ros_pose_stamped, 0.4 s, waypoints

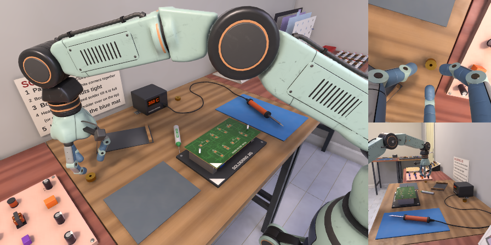R 533 352 888, -1 0 -100, 34 94 -1, 41, tips 0 -31 147, 23 13 146, -23 14 147. Base. Camera 81 491 1269, 55 -62 -56, -76 -65 -2
pose: {position: {x: 0.5334, y: 0.3522, z: 0.8880}, orientation: {x: -0.173, y: -0.985, z: 0.002, w: 0.003}}
gripper: {position: 0.0405}
thumb: {thumb_x: 0.0000, thumb_y: -0.0313, thumb_z: 0.1468}
index: {index_x: 0.0230, index_y: 0.0132, index_z: 0.1465}
middle: {middle_x: -0.0233, middle_y: 0.0136, middle_z: 0.1465}
base: {forward: 0.0000, left: 0.0000, turn_left: 0.000}

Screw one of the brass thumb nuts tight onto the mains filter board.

pose: {position: {x: 0.5347, y: 0.3551, z: 0.8766}, orientation: {x: -0.162, y: -0.987, z: -0.001, w: 0.000}}
gripper: {position: 0.0160}
thumb: {thumb_x: 0.0000, thumb_y: -0.0220, thumb_z: 0.1448}
index: {index_x: 0.0154, index_y: 0.0092, index_z: 0.1433}
middle: {middle_x: -0.0154, middle_y: 0.0084, middle_z: 0.1434}
base: {forward: -0.0003, left: 0.0000, turn_left: 0.000}
